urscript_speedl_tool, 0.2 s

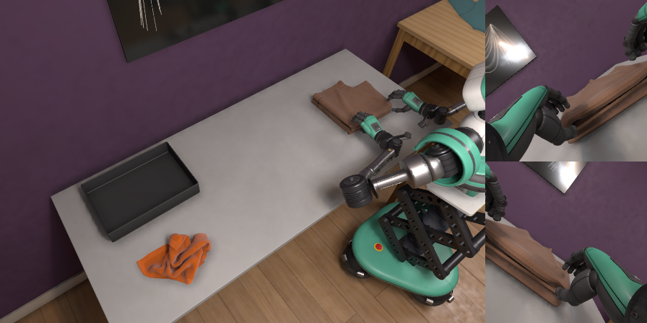R 700 1213 1240, -49 72 49, -49 -69 53, 38, tips 15 20 125, 21 73 125, 4 73 125, -13 73 122, -28 76 109. L 528 1211 1114, -30 73 62, 33 68 -65, 38, tips 15 -21 124, 21 -73 125, 4 -74 125, -12 -74 121, -28 -76 109. Base. Camera 1279, 0 80 60, 100 0 0

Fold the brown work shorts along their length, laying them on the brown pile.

speedl(in_tool([-0.004, 0.009, -0.044, 0.15, -0.01, 0.00]), a=5) # right
rq_move(155) # right
set_thumb([0.000, 0.000, 0.000]) # right
set_index([0.000, 0.000, 0.000]) # right
set_middle([0.000, 0.000, 0.000]) # right
set_ring([0.000, 0.000, 0.000]) # right
set_little([0.000, 0.000, 0.000]) # right
speedl(in_tool([-0.009, -0.011, -0.059, -0.16, 0.01, -0.01]), a=5) # left
rq_move(155) # left
set_thumb([0.000, 0.000, 0.000]) # left
set_index([0.000, 0.000, 0.000]) # left
set_middle([0.000, 0.000, 0.000]) # left
set_ring([0.000, 0.000, 0.000]) # left
set_little([0.000, 0.000, 0.000]) # left
set_base([0.000, 0.000, 0.00])
